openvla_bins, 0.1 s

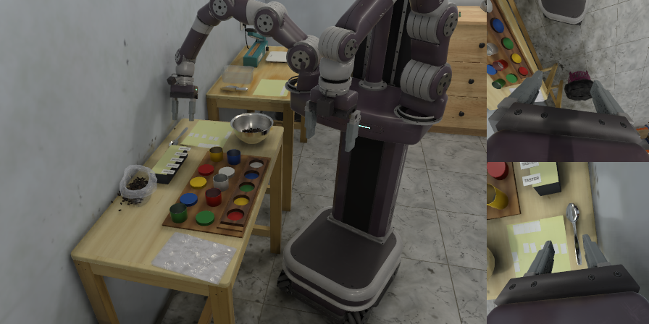R -230 -171 1498, -6 99 13, -97 -8 21, 56. L 205 -56 929, 4 83 55, 77 32 -54, 94. Base. Camera 755, -4 -83 -55

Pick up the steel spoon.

128 128 129 128 128 128 152 128 128 128 128 128 128 255 128 128 128
